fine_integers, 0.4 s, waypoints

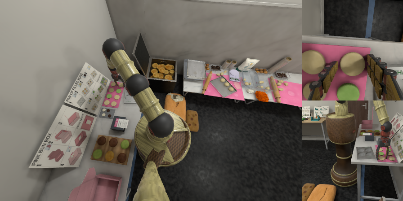R 653 -270 27, 0 0 -100, -86 -51 0, 66. Base. Camera 14 135 1028, 23 -37 -90, -85 -53 0
65306,-26987,2727,-27279,15576,72,6623,0,0,0

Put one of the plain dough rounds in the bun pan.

65308,-26994,2726,-27281,15581,57,3449,15,-4,1
